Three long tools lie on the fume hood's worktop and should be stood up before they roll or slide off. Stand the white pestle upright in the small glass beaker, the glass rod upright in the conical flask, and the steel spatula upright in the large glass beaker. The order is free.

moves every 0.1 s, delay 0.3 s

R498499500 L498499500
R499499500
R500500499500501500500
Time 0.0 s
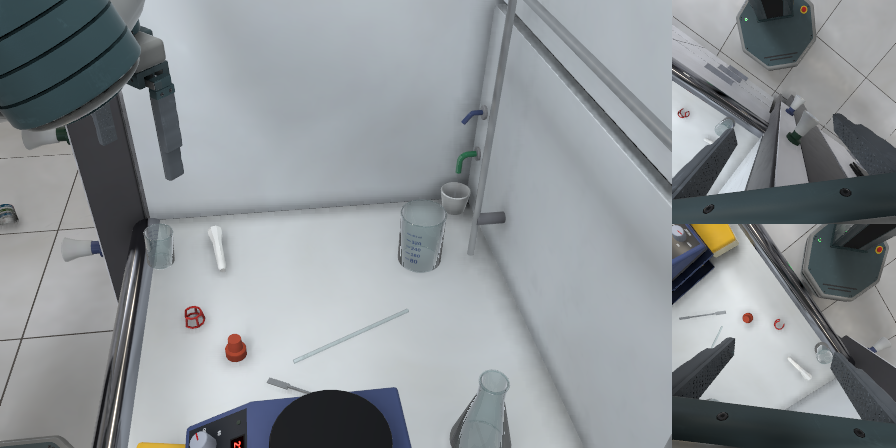C538 R435618439500600500421500562128e451541356 L362605496500600500421500562128e316548567

R503501498500503499500
R506503497501506499500e498501496
R510504496501508499500e498502494
R514506495501510499500e498505492
R517508494501513498500e498506491
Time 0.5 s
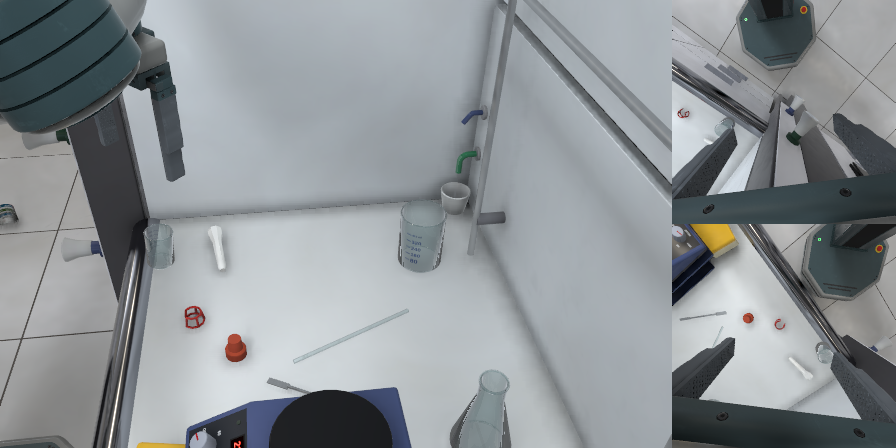C538 R437619438500600500423500564128e451542355 L362605496499600500421500562128e316548567

R521511492501515498500e497508489
R523513490502517497500e495507487
R526515488502518497500e496511486
R527518486502520497500e496512485
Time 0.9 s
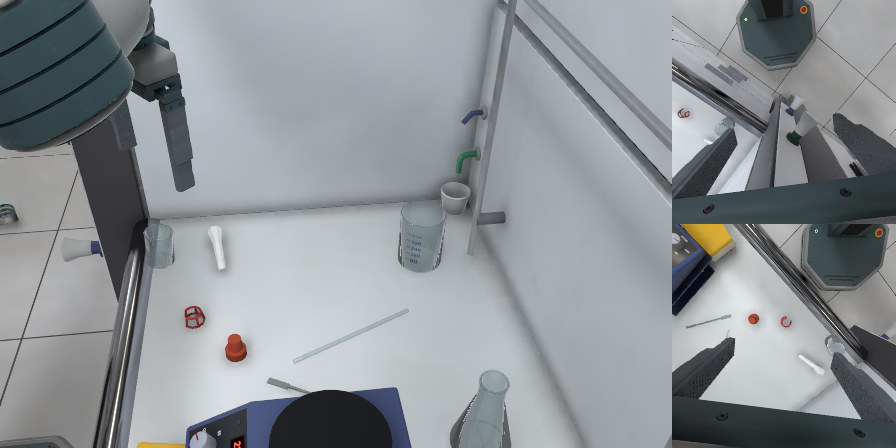C538 R443622436502600502434500575128e450544352 L362605496499600500421500562128e316548567

R529521485502521497500e496514485
R529524483501522497500e497516486
R529526482501523497500e497517486
R529528481501523497500e497518486
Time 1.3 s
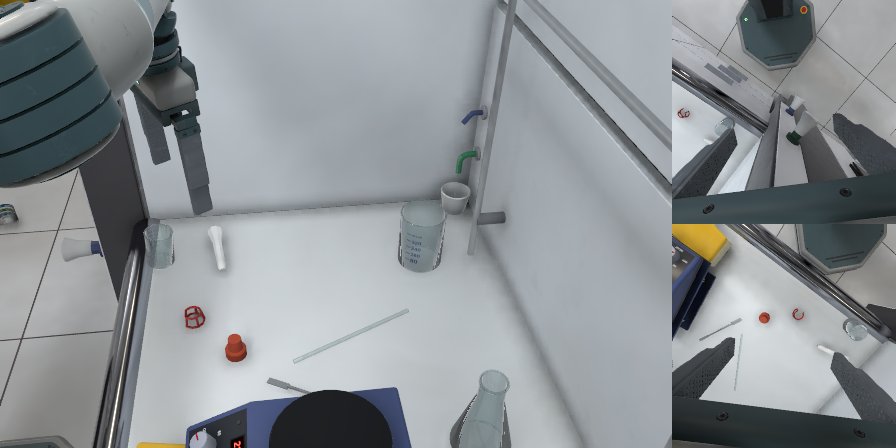C538 R453629432505600504452499588128e449549346 L362605496500600500421500562128e316548567

R527531480501523498500e498521488
R526533479501523498500e498523488
R524535479500522498500e500525490
R523536480500521497500e500525490
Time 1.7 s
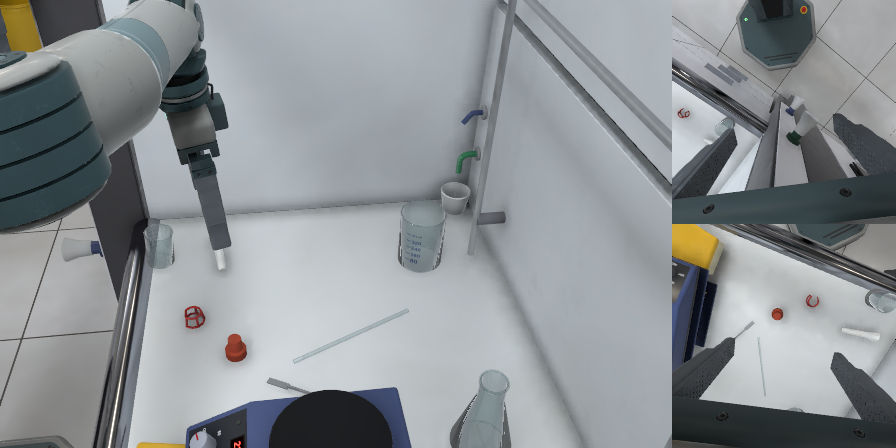C538 R462637427507600503474499597128e448555341 L362605496500600500421500562128e316548567

R520537481500520497500e501527493
R518537482500519497500e501528493
R515537483499518497500e503528497
R513536484499516497500e503526498
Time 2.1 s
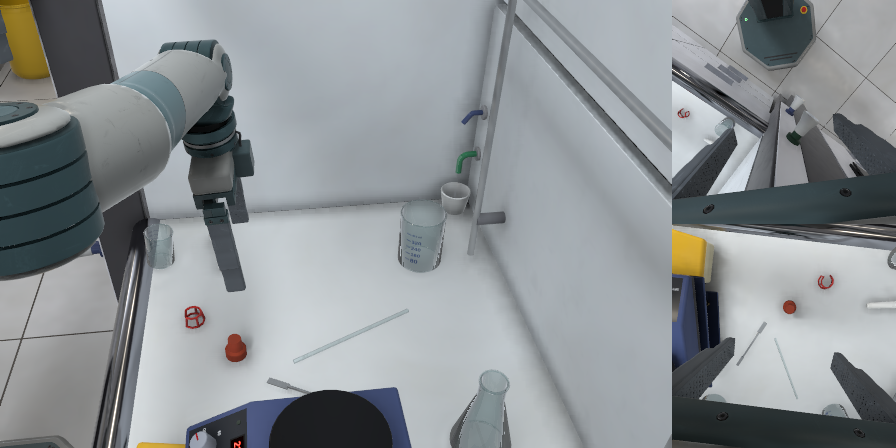C538 R470649420510599502498498600128e447562338 L362605496500600500421500562128e316548567

R511535485499515497500e503524499
R510532487499513498500e503522500
R508530489499512498500e504520502
R507527490498510498500e504518502
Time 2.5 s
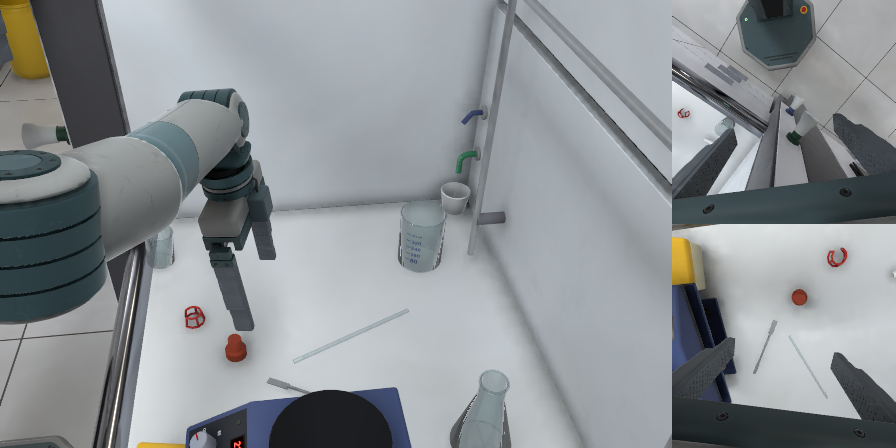C538 R475663414513599499520499598128e447570336 L362605496500600500421500562128e316548567

R505524491498509497500e504517502
R503521492499508498500
R503517494499506498500
R502514495499505498500
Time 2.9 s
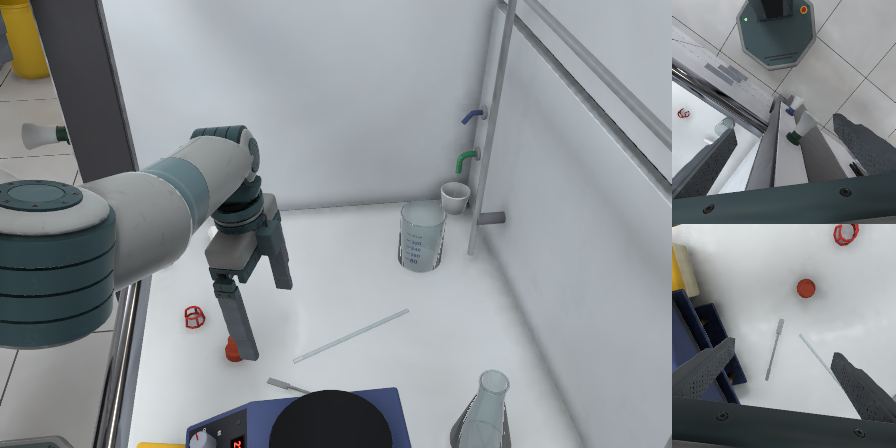C538 R478671412514599496530500595128e448575337 L362605496499600500421500562128e316548567

R501510497
R500506498
R499502498500501499500
hold
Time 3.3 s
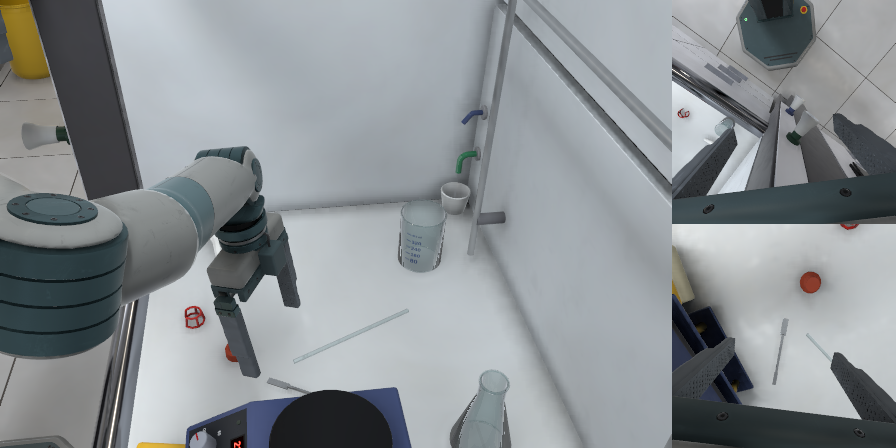C538 R479677410516599494536500593128e449578338 L362605496500600500421500562128e316548567

hold
hold
R499499500
hold
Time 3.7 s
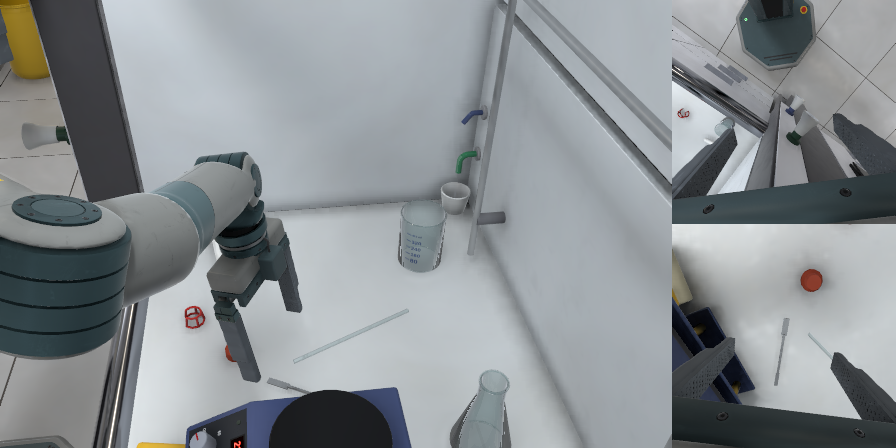C538 R479678410516598494537500593128e449578338 L362605496499600500421500562128e316548567

hold
R498498500
hold
hold
R498498500
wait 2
R499506500500500500460
R499515500500500500460
R499528500500500500460
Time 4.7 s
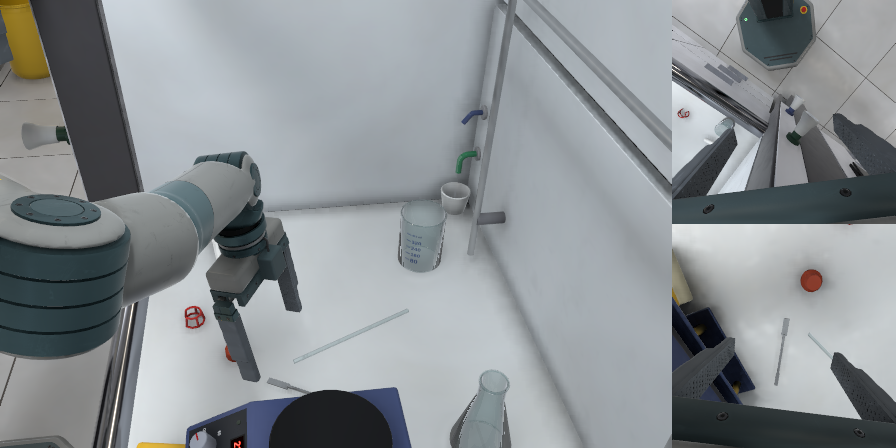C538 R479677410516598494537500593128e449578338 L362605496499600500421500562128e316548567

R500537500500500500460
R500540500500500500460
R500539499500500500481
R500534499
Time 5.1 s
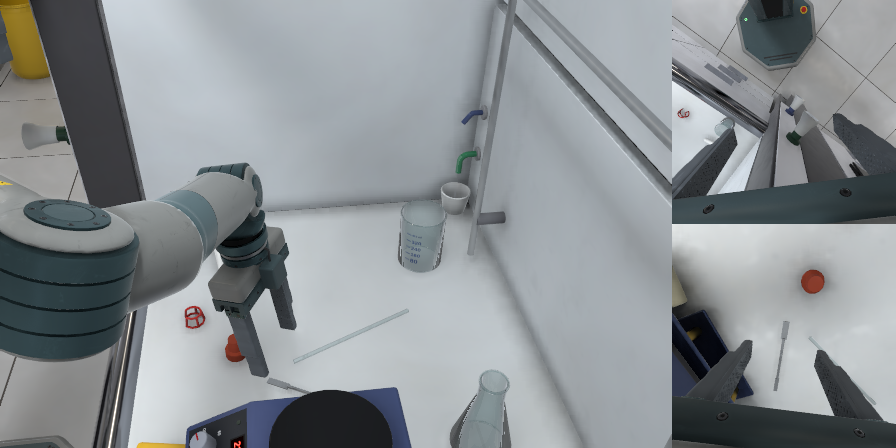C538 R479687410516599494537500593043e450581339 L362605496500600500421500562128e316548567

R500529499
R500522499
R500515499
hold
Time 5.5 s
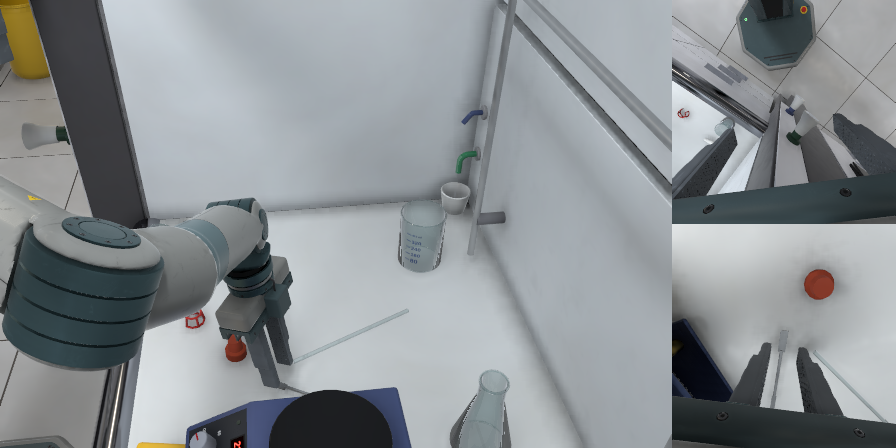C538 R480697410516599494537500593035e452587342 L362605496499600500421500562128e316548567

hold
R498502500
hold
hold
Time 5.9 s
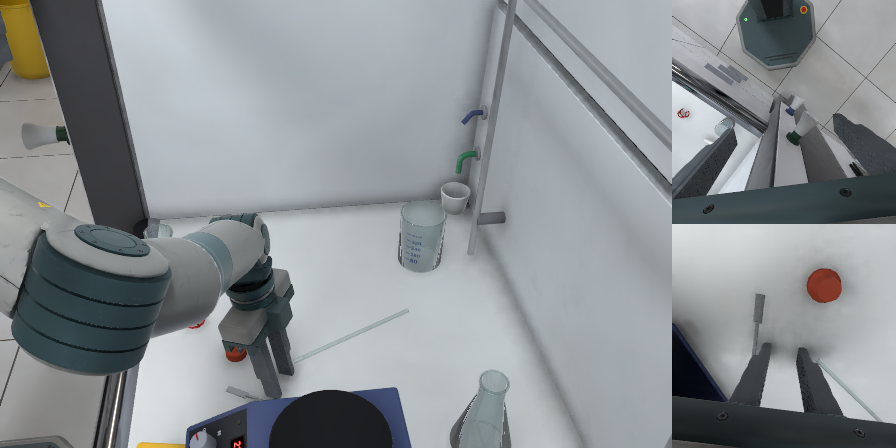C538 R480701409516598494537500593035e453589343 L361605496500600500421500562128e316548567

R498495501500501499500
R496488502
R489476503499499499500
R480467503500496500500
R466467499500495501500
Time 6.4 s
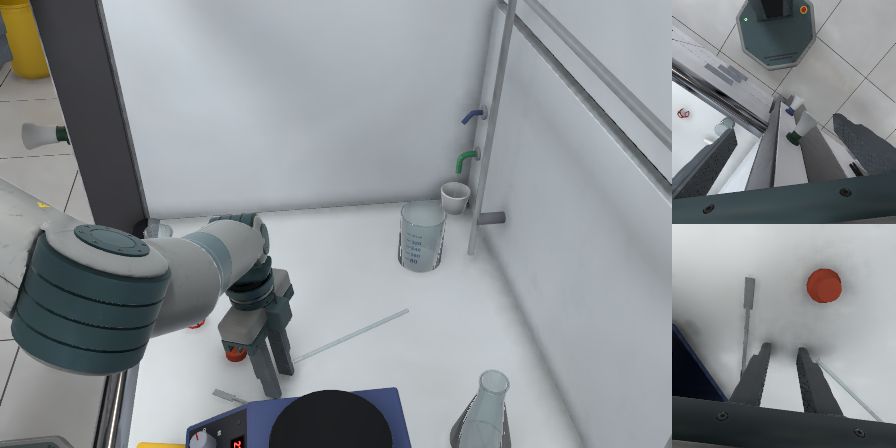C538 R480699410517598493537500593035e453589343 L362605496499600500421500562128e316548567

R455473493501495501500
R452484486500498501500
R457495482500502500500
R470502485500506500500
